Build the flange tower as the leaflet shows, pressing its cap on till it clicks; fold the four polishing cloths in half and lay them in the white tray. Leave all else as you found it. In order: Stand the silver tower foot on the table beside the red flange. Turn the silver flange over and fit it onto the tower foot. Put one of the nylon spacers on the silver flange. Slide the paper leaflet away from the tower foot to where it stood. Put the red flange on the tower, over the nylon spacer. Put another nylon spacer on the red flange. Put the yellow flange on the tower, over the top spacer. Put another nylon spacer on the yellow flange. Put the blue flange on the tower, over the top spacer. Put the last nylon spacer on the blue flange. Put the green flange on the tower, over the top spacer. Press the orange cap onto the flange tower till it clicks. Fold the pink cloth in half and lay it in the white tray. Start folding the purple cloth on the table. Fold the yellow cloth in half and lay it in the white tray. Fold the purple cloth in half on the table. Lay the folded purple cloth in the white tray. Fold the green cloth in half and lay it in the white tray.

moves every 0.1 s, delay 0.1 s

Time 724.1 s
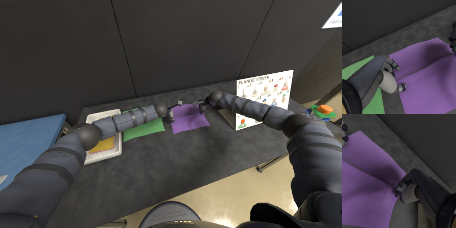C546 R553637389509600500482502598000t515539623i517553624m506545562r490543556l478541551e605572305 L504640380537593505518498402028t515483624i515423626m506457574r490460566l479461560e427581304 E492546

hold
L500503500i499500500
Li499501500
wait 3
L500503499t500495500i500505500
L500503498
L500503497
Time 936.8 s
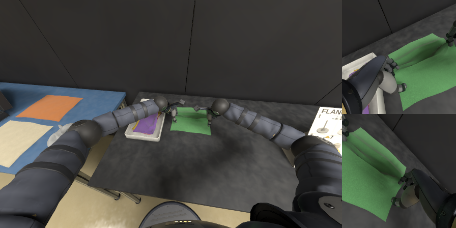C546 R560636368508599493515506599028t515517624i515577625m506544574r490540566l479539559e612585292 L509636376529595489484493401030t515483624i515419626m507457574r490460565l479461559e429579306 E492546

R504500525504500499500 L504500524504500499500i500503500
R504502520503500499500 L503502519504500499500
R502505511502500500500 L501505511
R500508504 L501507504
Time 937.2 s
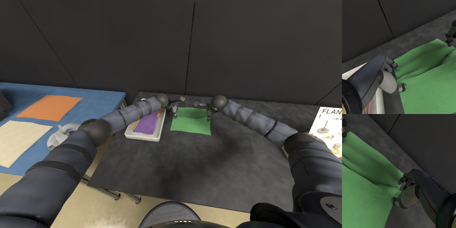C546 R561636378508600497516502599028t515517624i515577625m506544574r490540566l479539559e609586295 L511636385530595493484498401028t515483624i515423626m507457574r490460565l479461559e436579306 E492546

R500509501 L501509501
R500508500 L500509500
R500506499 L499506500
R499504499 L499503500
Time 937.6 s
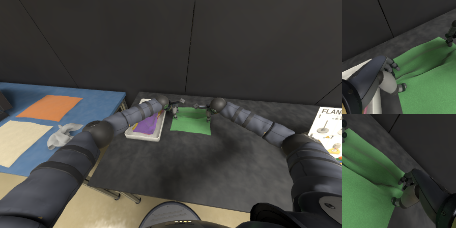C546 R561640378508600498516501599028t515517624i515577625m506544574r490540566l479539559e608587295 L511640386530595494484498401028t515483624i515423626m507457574r490460565l479461559e439580306 E492546

hold
R500500500
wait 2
L500502500
R500501500
hold
L500503500
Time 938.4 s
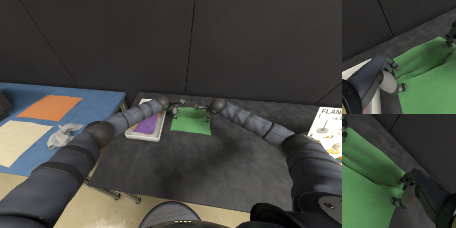C546 R561640378508600498516501599028t515517624i515577625m506544574r490540566l479539559e608587295 L511640386530595494484499401028t515483624i515424625m507457574r490460565l479461559e439581306 E492546

R500501500t500504500i500495500 Lt500496500i500505500
R500502500
Rt500504500i500494500 Lt500496500i500505500
Rt500504500i500494500 Lt500496500i500506500
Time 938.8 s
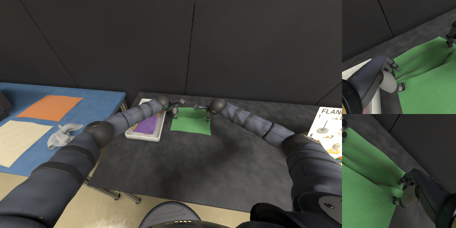C546 R561640379508600498516500599024t515520624i515575626m506544574r490540566l479539559e608588295 L511640386530595494484499401024t515481624i515426626m507457574r490460565l479461559e439581306 E492546

Ri500493500 L500503499t500496500
Rt500504500i500493499 Lt500496500i500507500
Rt500504500i501492499 Lt500496500i500508499
Ri501492499 Lt500496500i500509499
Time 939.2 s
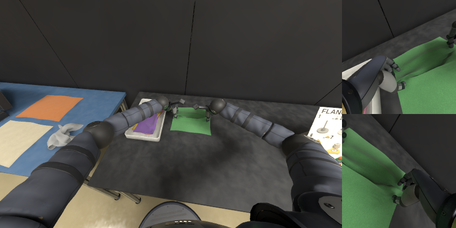C546 R561640379508600498516500599018t515524624i515572626m506544574r490540566l479539559e608588295 L511640387530595495484499401020t515477624i515427626m507457574r490460565l479461559e439581306 E492546

Rt500504500 Lt500496500i500509499
Rt500504500i500494500 Lt500496500i500508499
Rt500504500i500494500 Lt500496500i501507500
Rt499505500i500494500 Lt500496500i501508499
